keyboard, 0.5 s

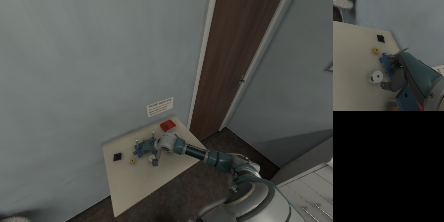R -98 645 347, -1 100 10, -92 -5 39, 56, tips 15 11 125, 21 83 126, 3 82 126, -12 82 122, -27 85 109. Base. Camera 1621, 0 65 76, 100 0 0

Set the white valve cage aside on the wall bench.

> d3 f14 s10 q2 l1
